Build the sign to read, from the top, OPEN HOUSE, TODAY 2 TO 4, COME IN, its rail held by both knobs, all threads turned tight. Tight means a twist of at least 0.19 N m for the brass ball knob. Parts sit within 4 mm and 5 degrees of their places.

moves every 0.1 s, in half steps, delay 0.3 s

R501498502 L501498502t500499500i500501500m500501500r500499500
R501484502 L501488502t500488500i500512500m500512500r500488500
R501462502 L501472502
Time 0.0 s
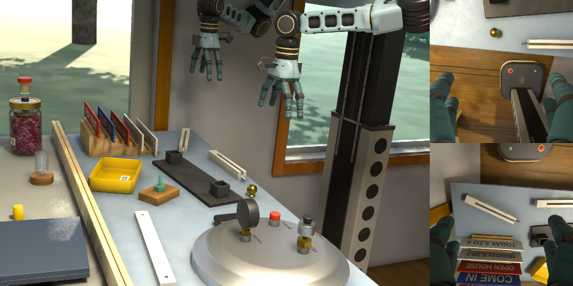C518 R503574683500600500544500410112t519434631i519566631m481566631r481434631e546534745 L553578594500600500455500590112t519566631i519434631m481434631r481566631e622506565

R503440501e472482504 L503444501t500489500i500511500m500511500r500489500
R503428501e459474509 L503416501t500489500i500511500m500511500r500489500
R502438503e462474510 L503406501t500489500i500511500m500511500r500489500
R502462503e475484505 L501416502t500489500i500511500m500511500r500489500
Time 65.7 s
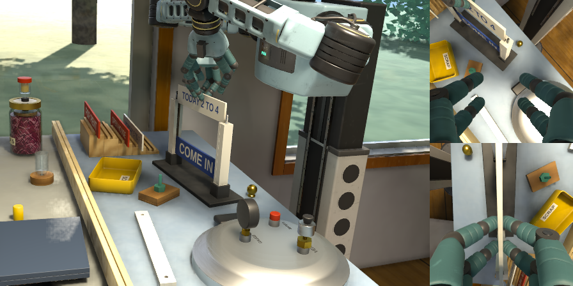C518 R500575600499600499414499449000t519491629i519506630m481506631r481491630e468528668 L504555545513591540595500468043t518530631i519470631m481470631r481530631e561526486

hold
hold
R501508502
R501518502
R501538502
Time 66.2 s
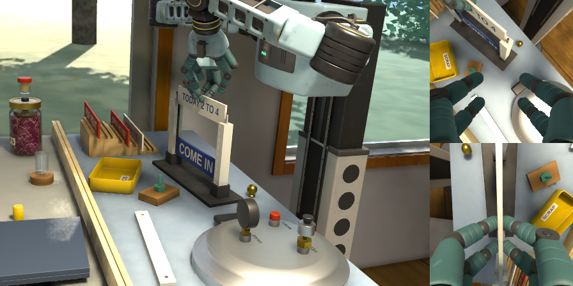C518 R500576599498600501414499449000t519491629i519506630m481506631r481491630e468528667 L504555545513591540595500468043t518530631i519470631m481470631r481530631e561526486

R503556501
R501574502
R502582503e504534502
R502582503e504530502
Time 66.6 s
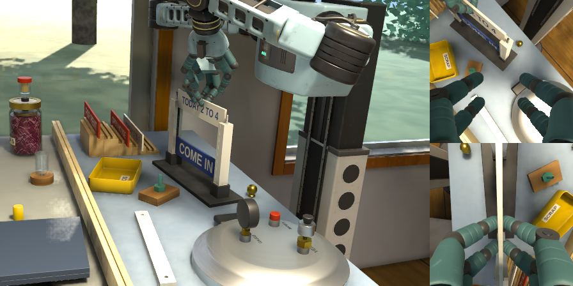C518 R500579599498600501414499449000t519491629i519506630m481506631r481491630e468529667 L504555545513591540595500468043t518530631i519470631m481470631r481530631e561526486

R502576503
R502562503
R504546502
R503530501
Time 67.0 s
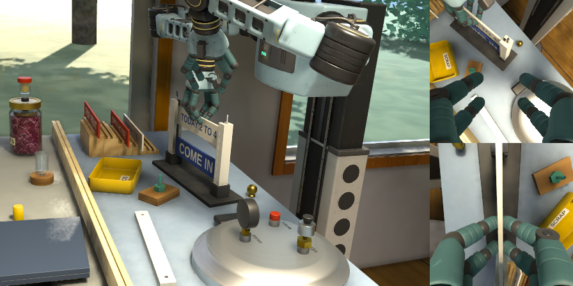C518 R500592599498600501414499449000t519491629i519506630m481506631r481492630e468535668 L504555545513591540595500468043t518530631i519470631m481470631r481530631e561526486

R503518501
R501508502
hold
hold
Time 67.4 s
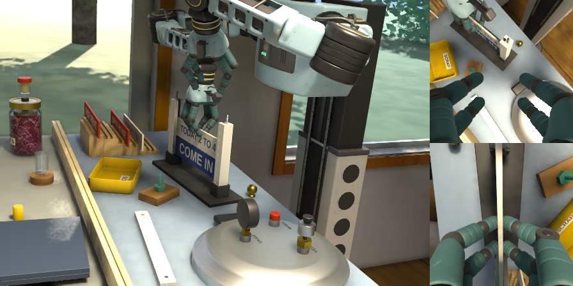C518 R500600599498600501414499449000t519491629i519506630m481506631r481492630e469538668 L504555545513591540595500468043t518530631i519470631m481470631r481530631e561526486

Rt500519490i500470479m500468477r500532477
R501498502t500507497i500489494m500488494r500512494
R501496502t500499500i500501500m500501500r500499500
R501494502t500497500i500503500m500503500r500497500 L501500502
R501486502t500495500i500505500m500505500r500495500 L499506498498498501500
R501476502t500493501i500509500m500510500r500493500 L495516491497496502500
R493458504t500494501 L490536478494490501500
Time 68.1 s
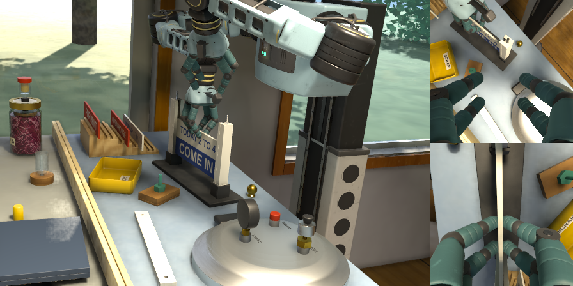C518 R500600599498600501414499449001t519490630i519508630m481508631r481490631e469539668 L504555545513591540595500468043t518530631i519470631m481470631r481530631e561526486

R483442507t500497501m500506500 L483554466490486503500
R461428516500502500500m500502500 L474576455486480503500
R439424526 L469592446482476505500e514514497
R414426540500504500500 L465602439480472505500
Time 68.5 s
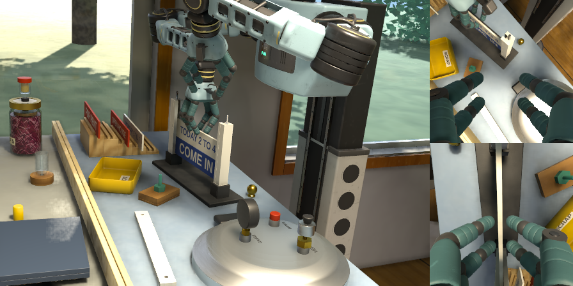C518 R500597599498600501414499449016t519483631i519515630m481516631r481484631e469537668 L504557543512591539595500470043t518530631i519470631m481470631r481530631e561527486

R397434550500506500500 L464604437480472505500
R387448560500506500500 L463606436479472503500
R385464565500506500500 L463606436479472503500
R388490573500506500500 L464608433479472503500
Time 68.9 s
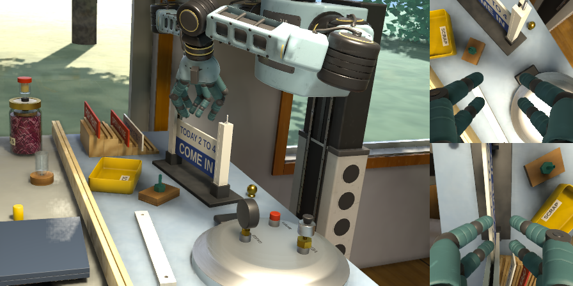C518 R493587602498600500414499450019t519483631i519518631m481518631r481482631e469532675 L499569536507594534598500480043t518530631i519470631m481470631r481530631e564530486

R392514580500508500500 L464608433478472501500
R398536588e535504565 L462608434478472501500
R404554594503508501500 L462608434478470501500
R411562599 L463608436479470500500
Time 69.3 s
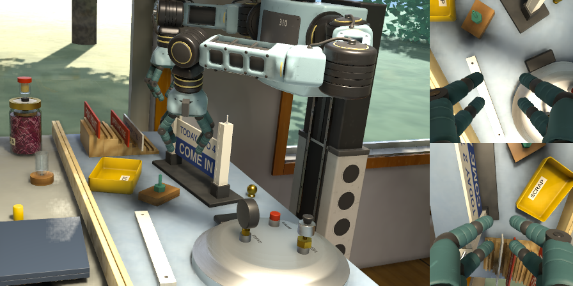C518 R473579612499600500412499453019t519483631i519518631m481518631r481482631e473529688 L493588524501597523600499497043t518530631i519470631m481470631r481530631e564534486

R418566602501506502500 L463606436478472498500
R425568607501506502500 L466598441481474499500
R431568613500508500500 L470584448483478498500
R438566618 L478564462486484499500
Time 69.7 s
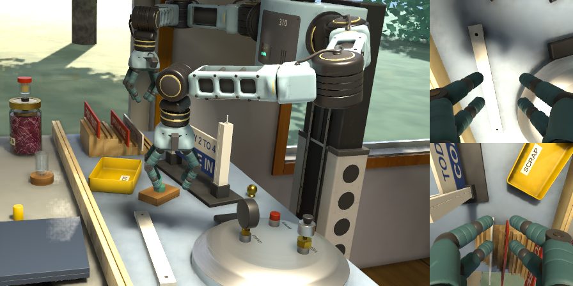C518 R456586626500600500410500456019t519483631i519518631m481518631r481482631e479530699 L486606513499599512599499513043t518530631i519470631m481470631r481530631e560539488

R447564620500506500500 L485542474489488501500
R455558615501506502500 L492524486
R465552605501506502500
R475538581
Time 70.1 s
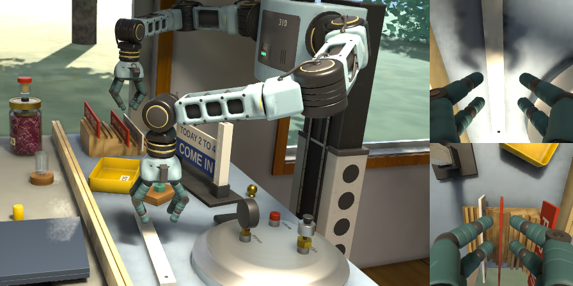C518 R446596640500600500409500459019t519483631i519518631m481518631r481482631e485532707 L482619505500600504597499524043t518530631i519470631m481470631r481530631e554544491

R484526557 L502500499500500500500
R493514532
hold
hold
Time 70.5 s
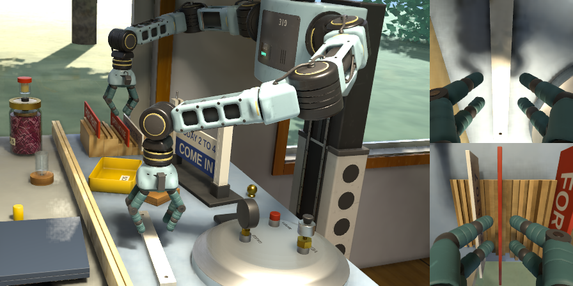C518 R437606660501600500407500462019t519483631i519518631m481518631r481482631e490533712 L480623502500600500596500528043t518530631i519470631m481470631r481530631e553545492

hold
hold
hold
hold
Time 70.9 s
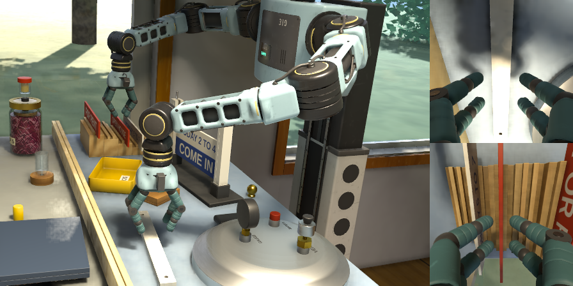C518 R436608664500600500407500463019t519483631i519518631m481518631r481482631e492533713 L480623502500600500596500528043t518530631i519470631m481470631r481530631e553545492

R501498497
R502498496 L502498499
hold
hold
L502500499
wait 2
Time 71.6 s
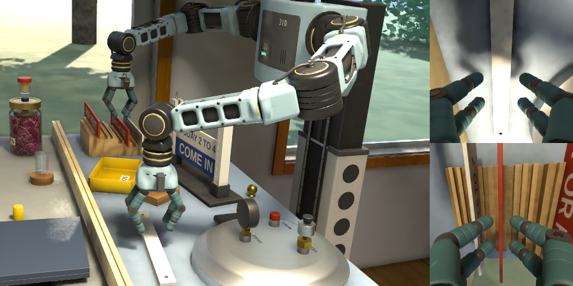C518 R436608663500600500407500463019t519483631i519518631m481518631r481482631e491533713 L480623502500600500596500528043t518530631i519470631m481470631r481530631e553545492

hold
R503502501
R503508501
R503518501
R503528501500502500500
R503534501
R503536501
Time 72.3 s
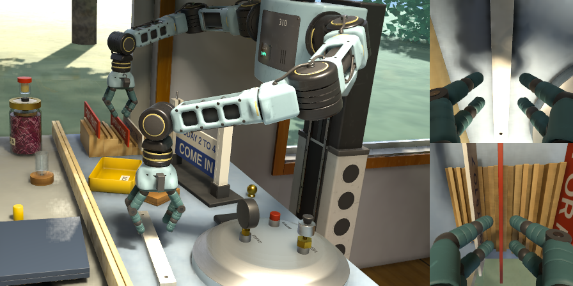C518 R436608663500600500407500463019t519483631i519518631m481518631r481482631e491534713 L480623502500600500596500528043t518530631i519470631m481470631r481530631e553545492

R502530499
R502522499
hold
hold
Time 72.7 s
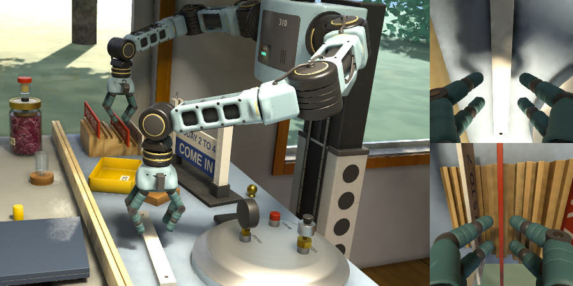C518 R436613663500600500407500463019t519483631i519518631m481518631r481482631e491535713 L480623502500600500596500528043t518530631i519470631m481470631r481530631e553545492

hold
hold
Rt500505500i500496500m500495500r500504500
hold
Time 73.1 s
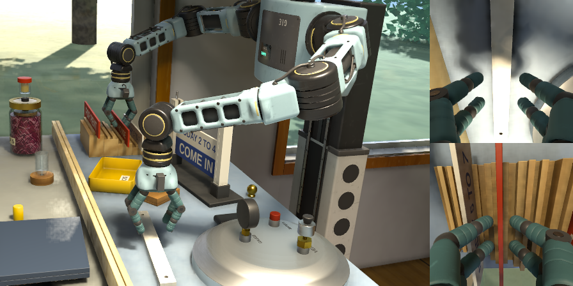C518 R436616663500600500407500464019t519483631i519518631m481518631r481482631e490536712 L480623502500600500596500528043t518530631i519470631m481470631r481530631e553545492

Rt500505500m500495500r500504500
Rt500505500i500496500m500495500r500504500
Rt500505500m500495500r500504500
Rt500505500i500496500m500495500r500504500
Rt500505500i500496501m500495500r500504500
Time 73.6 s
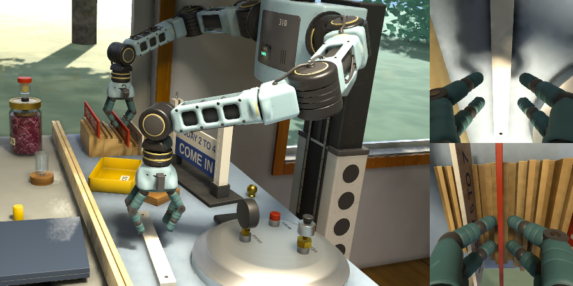C518 R436616663500600500407500464011t519487631i519514631m481514631r481485631e490536712 L480623502500600500596500528043t518530631i519470631m481470631r481530631e553545492

Rt500499500m500500499r500504501
R503500501t500499499i500501500m500500499r500504500
Rt500503499i500498499m500497499r500501500
Rt500515494i500481491m500479491r500517491
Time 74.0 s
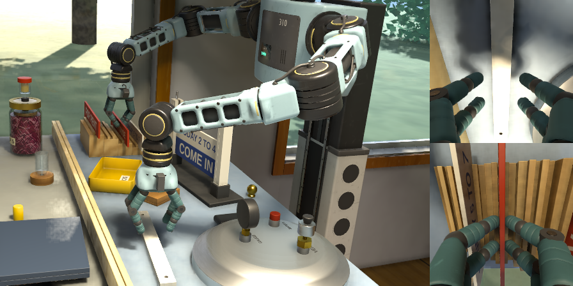C518 R436616663500600500407500463003t519491632i519511631m481510632r481490631e490536712 L480623502500600500596500528043t518530631i519470631m481470631r481530631e553545492

Rt500524487i500466479m500465478r500531479
R503498501t500530479i500459467m500457465r500540466
R503492501m500459466r500539467
R502484499t500529480r500538468
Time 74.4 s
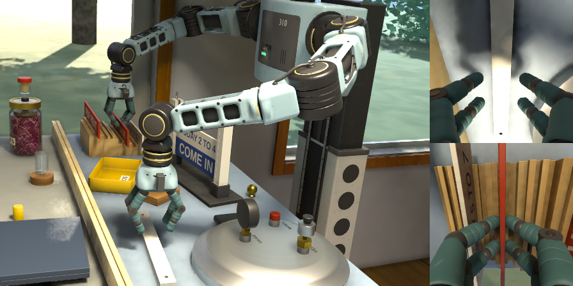C518 R436616663500600500407500463001t519492631i519510631m481510631r481492631e490536712 L480623502500600500596500528043t518530631i519470631m481470631r481530631e553545492

R502468496
R505454493e503484505
R510438478e498480501
R516430459500498500500
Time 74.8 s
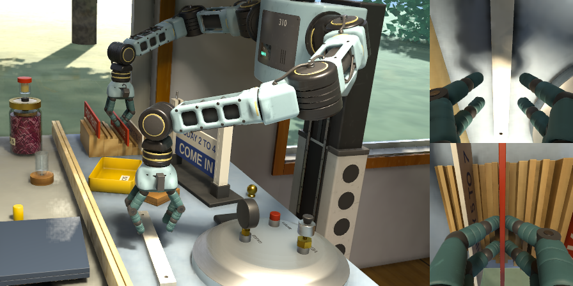C518 R436616663500600500407500463000t519494630i519508631m481508631r481493630e490536712 L480623502500600500596500528043t518530631i519470631m481470631r481530631e553545492

R526428432498496501500
R536430410498494501500
R545432398497494499500
R554432393497494499500
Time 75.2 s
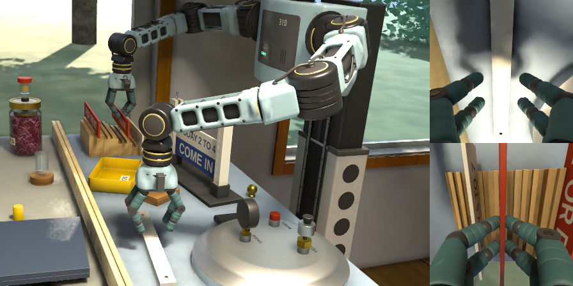C518 R437607661500600500407500463000t519494630i519508631m481508631r481493630e491533713 L480623502500600500596500528043t518530631i519470631m481470631r481530631e553545492

R560432392497494499500
R567432395497494499500
R572430399497494499500e461484456
R578432403499492498500
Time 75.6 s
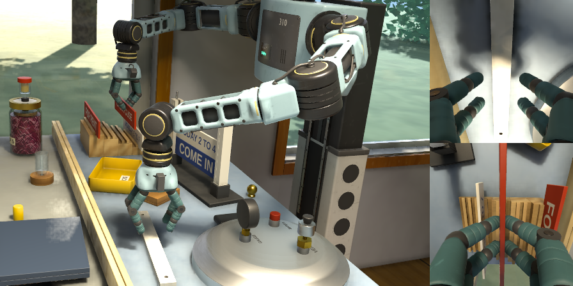C518 R444596646500600499408499460000t519494630i519508631m481508631r481493630e487532709 L480623502500600500596500528043t518530631i519470631m481470631r481530631e553545492

R583430407499492498500
R587432411497494499500
R593432417497494499500 L503498501
R599434423497494499500
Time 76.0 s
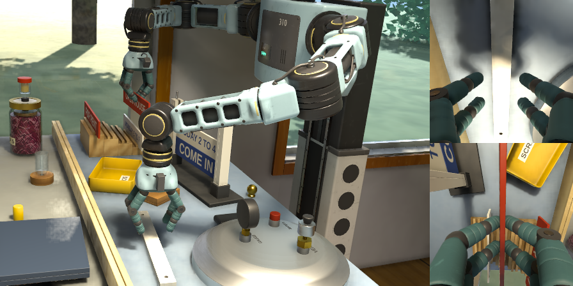C518 R455585629500600498410499457000t519494630i519508631m481508631r481493630e481530702 L480623502500600500596500528043t518530631i519470631m481470631r481530631e553545492

R602434428497494499500
R606436432496494498500e470468427
R611444437496494498500
R612458443496492498500
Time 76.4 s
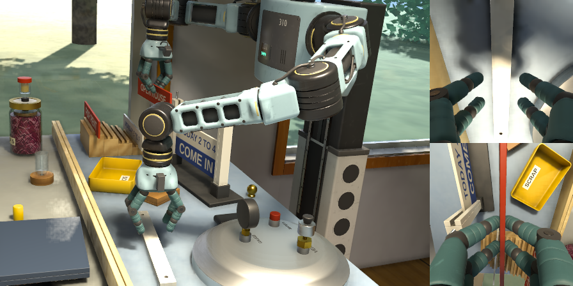C518 R469575615500600497411498454000t519494630i519508631m481508631r481493630e475527693 L480623502500600500596500528043t518530631i519470631m481470631r481530631e553545492

R607482450
R595508460499494498500
R571528471m500459465r500538469
R548538484
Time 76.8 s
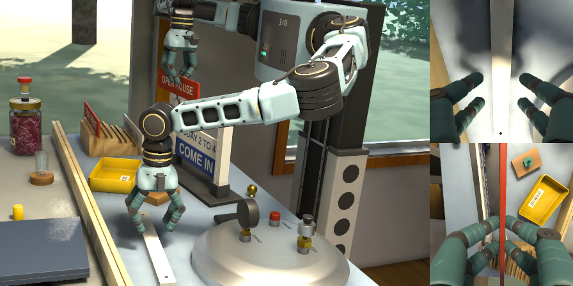C518 R486566605500600496413498451000t519494630i519508631m481508631r481493630e471522681 L480623502500600500596500528043t518530631i519470631m481470631r481530631e553545492

R527536491
R515528498
hold
hold
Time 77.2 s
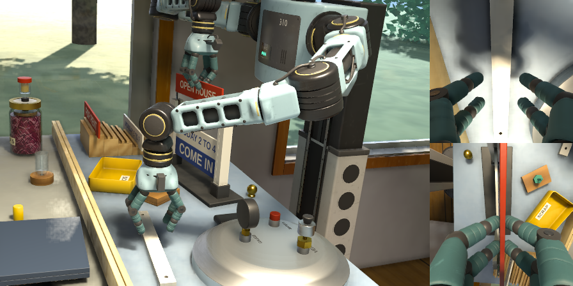C518 R498568599500600496414498449000t519494630i519508631m481508631r481493630e468522671 L480623502500600500596500528043t518530631i519470631m481470631r481530631e553545492

hold
R501500502
hold
hold
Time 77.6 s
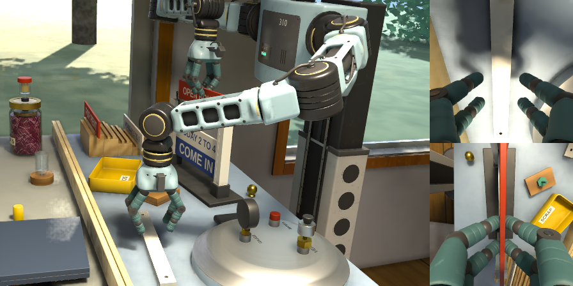C518 R500572599501600496414498449000t519494630i519508631m481508631r481493630e468524670 L480623502500600500596500528043t518530631i519470631m481470631r481530631e553545492

hold
hold
R502500503
hold
Rr500537470
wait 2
R502500503499498498500
R503502505
R503508505497496499500
R501512506
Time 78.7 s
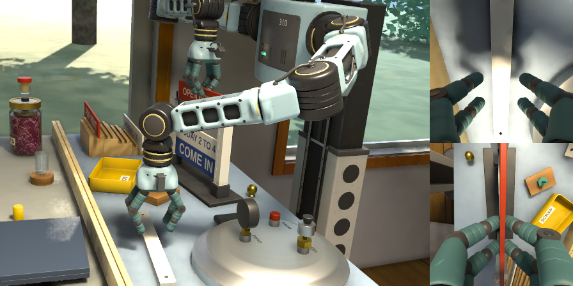C518 R500572599501600496414498449000t519494630i519508631m481508631r481493630e468524671 L480623502500600500596500528043t518530631i519470631m481470631r481530631e553545492

R501514506
R499514507501500502500
R500514504504500502500
R501514502506500503500
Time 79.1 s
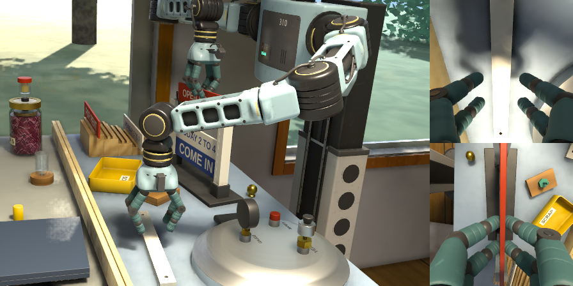C518 R500573600501600494415498447000t519494630i519508631m481508631r481493630e468525672 L480623502500600500596500528043t518530631i519470631m481470631r481530631e553545492

R503512498506500503500
R503510498
hold
R503502501501500502500
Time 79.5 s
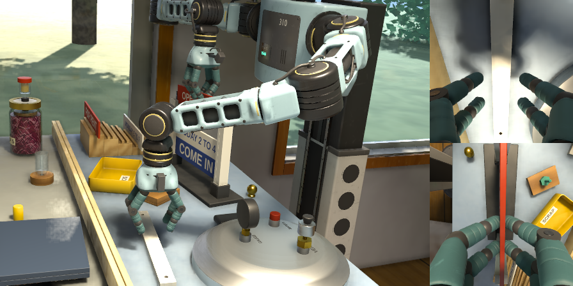C518 R500576600500600497415498447000t519494630i519508631m481508631r481493630e468526672 L480623502500600500596500528043t518530631i519470631m481470631r481530631e553545492

hold
hold
hold
R503508501
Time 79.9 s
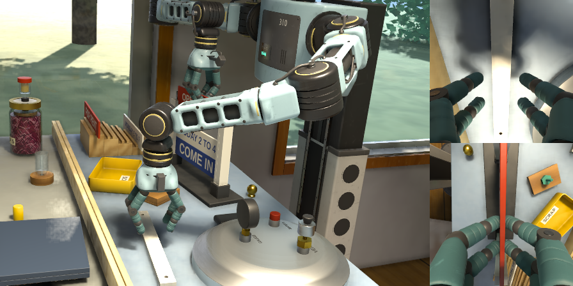C518 R500577600499600498415499447000t519494630i519508631m481508631r481493630e468526670 L480623502500600500596500528043t518530631i519470631m481470631r481530631e553545492

R503518501
R501536502
R502550503
R502552503
R502546503e501518502
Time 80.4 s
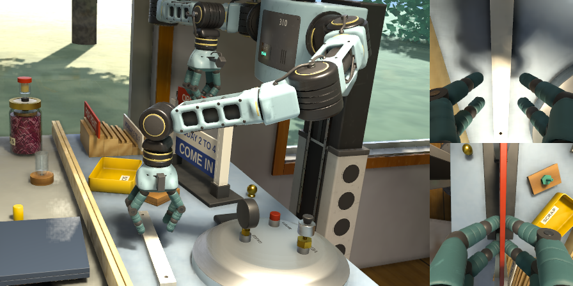C518 R500578600499600498415498447000t519494630i519508631m481508631r481493630e468526669 L480623502500600500596500528043t518530631i519470631m481470631r481530631e553545492

R501532502e501510502
R501520502m500459464r500537471e500502500
Re500502500 Le494496501
hold
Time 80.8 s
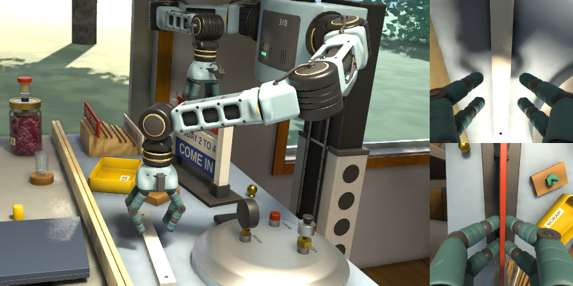C518 R500586600499600498415498447000t519494630i519508631m481508631r481493630e468530669 L480623502500600500596500528043t518530631i519470631m481470631r481530631e553545492

hold
hold
hold
Rt500522486i500468477m500466475r500530480
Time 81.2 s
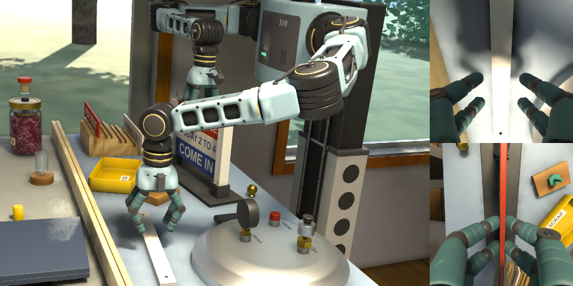C518 R500588600499600498415498447000t519494630i519508631m481508631r481493630e468531669 L480623502500600500596500528043t518530631i519470631m481470631r481530631e553544492

R503498501t500508496i500488494m500487494r500511495
Rt500499500i500501500m500501500r500499500
R501494502t500497500i500503500m500503500r500497500
R501488502t500495500i500505500m500505500r500495500
R499478503t500489500i500510500m500510500r500490500
R496464505i500508500
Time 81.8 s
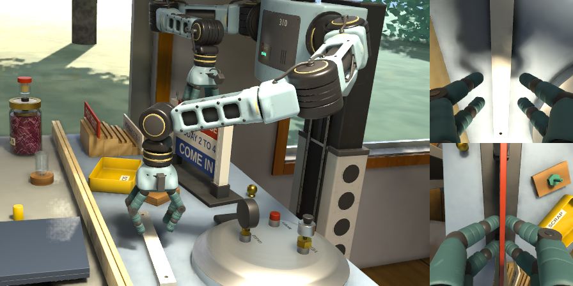C518 R500588600499600498415498447002t519492631i519510631m481510631r481491631e468531669 L480623502500600500596500528043t518530631i519470631m481470631r481530631e552544492

R485454506t500494500i500505500m500506500r500494500
R464450514i500501500m500502500
R440456520500502500500
R413470529500504500500
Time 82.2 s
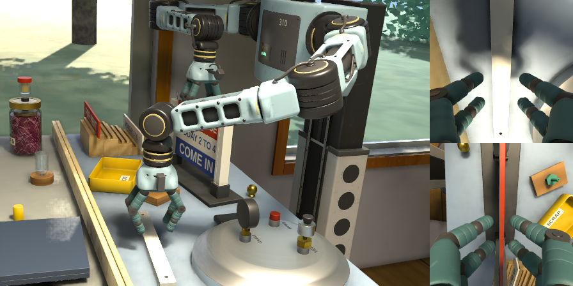C518 R500584600499600498415498447021t519482631i519519631m481518631r481482631e468529670 L480623502500600500596500528043t518530631i519470631m481470631r481530631e553544492

R393484538
R381498545502504499500
R375508551502506499500
R375516555
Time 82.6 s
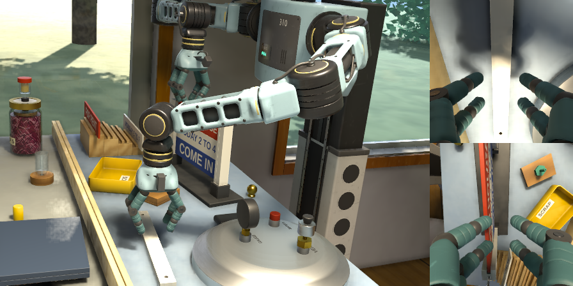C518 R490578602499600498415498448022t519481631i519519631m481519631r481481631e469527676 L480623502500600500596500528043t518530631i519470631m481470631r481530631e553544492

R377520559501506502500e520504551
R380524564e519504542
R383526569502506503500e518504540
R386528574501506502500e517504534
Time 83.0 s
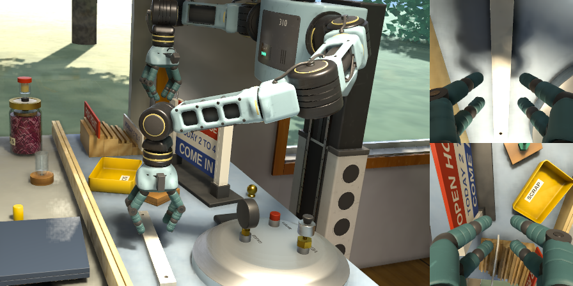C518 R470579610501600499413500450022t519481631i519519631m481519631r481481631e472528686 L480623502500600500596500528043t518530631i519470631m481470631r481530631e553544492

R388528578501506502500
R391528583501506502500
R395528587501506502500
R401530593501506502500
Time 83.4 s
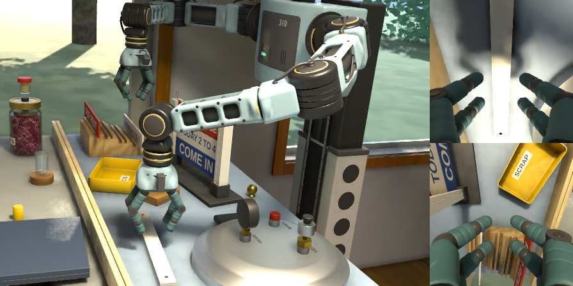C518 R451583620500600499412500453022t519481631i519519631m481519631r481481631e475528693 L480623502500600500596500528043t518530631i519470631m481470631r481530631e553544492

R404530598501506502500
R409530603502506503500
R415530606502506503500
R423530611
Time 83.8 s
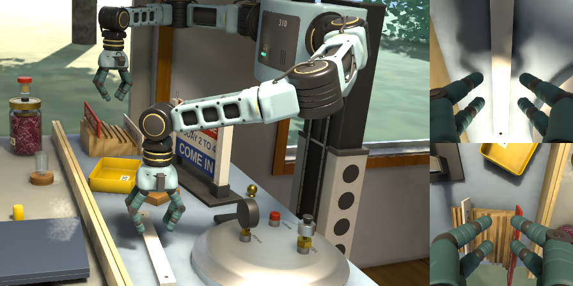C518 R433588634501600499410500456022t519481631i519519631m481519631r481481631e477530697 L480623502500600500596500528043t518530631i519470631m481470631r481530631e553544492

R429530614501506502500e503504505
R437530619503506501500e501504502
R442528621503506501500e503504501
R450528614e501510497
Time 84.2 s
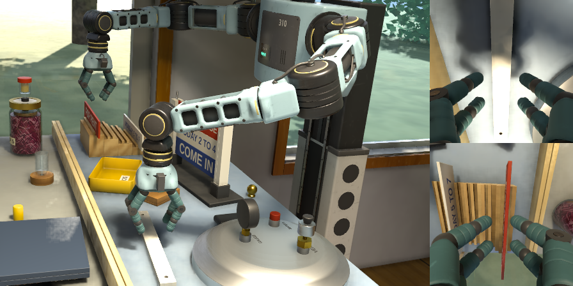C518 R419593651500600499409500459022t519481631i519519631m481519631r481481631e479531699 L480623502500600500596500528043t518530631i519470631m481470631r481530631e553544492

R461526601501504502500e501508497
R473520578501504502500
R482514554
R492508530
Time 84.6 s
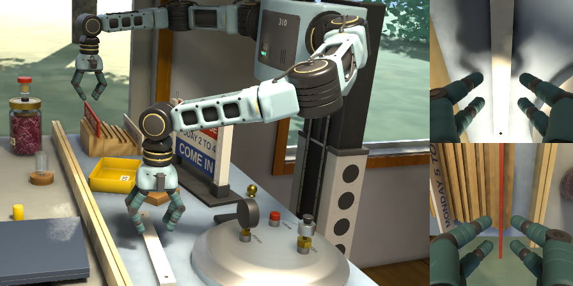C518 R410598669501600499408501461022t519481631i519519631m481519631r481481631e479532700 L480623502500600500596500528043t518530631i519470631m481470631r481530631e553544492

hold
hold
hold
hold
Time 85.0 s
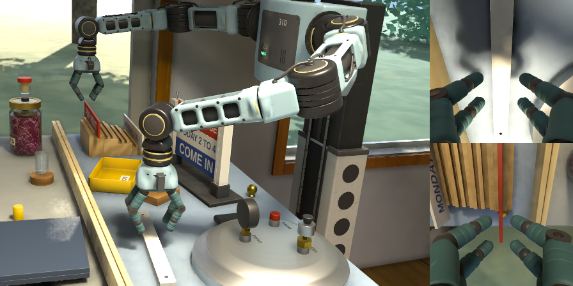C518 R406600678501600499407500463022t519481631i519519631m481519631r481481631e479533700 L480623502500600500596500528043t518530631i519470631m481470631r481530631e553544492

hold
hold
R503498498
hold
hold
R503498498
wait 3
R504502500
R504506500
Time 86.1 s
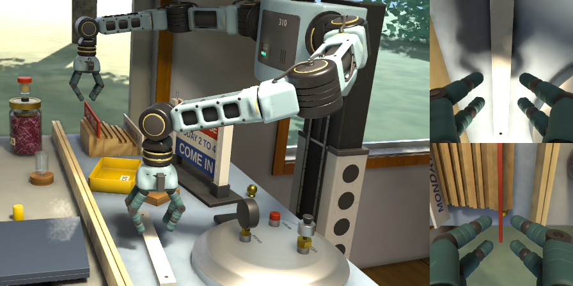C518 R406600678500600500407500463022t519481631i519519631m481519631r481481631e479533700 L480623502500600500596500528043t518530631i519470631m481470631r481530631e553544492

R504518500
R504526500501502502500
R503534498
R503534498
R503530498
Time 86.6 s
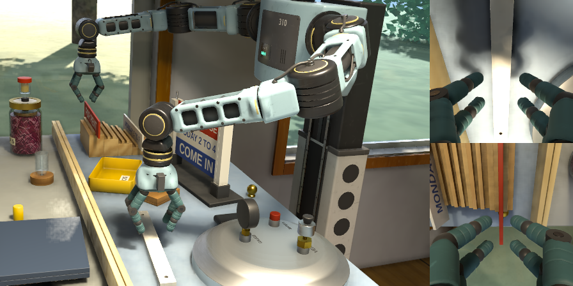C518 R407602678500600500407500463022t519481631i519519631m481519631r481481631e479533700 L480623502500600500596500528043t518530631i519470631m481470631r481530631e553544492

R503520501
R503510501
R503504501
hold
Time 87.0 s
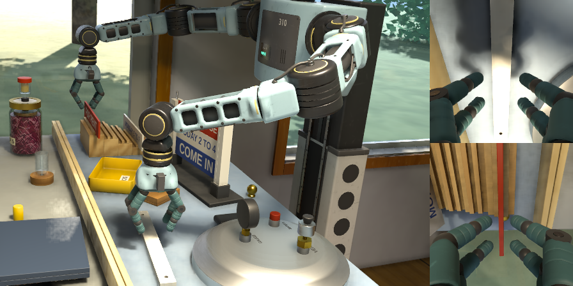C518 R407607677500600500407500464022t519481631i519519631m481519631r481481631e479535699 L480623502500600500596500528043t518530631i519470631m481470631r481530631e553544492

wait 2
Rt500504500i500495500m500494500r500505500
hold
Rt500504500i500495500m500494500
Rt500504500i500495500m500494500r500505500
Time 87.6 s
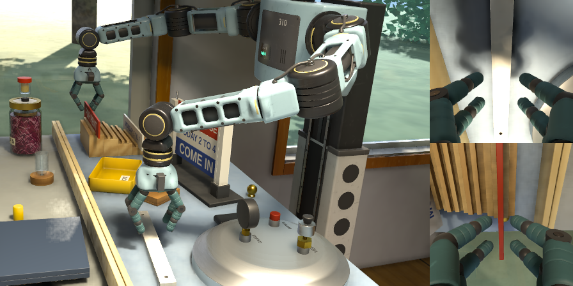C518 R407609678500600500407500464022t519481631i519519631m481519631r481481631e479536699 L480623502500600500596500528043t518530631i519470631m481470631r481530631e553544492

Rt500504500i500495500m500494500r500505500
Rt500504500i500495500m500494500r500505500
Rt500504500i500495500m500494500r500505500
Rt500504500i500495500m500499499r500501500
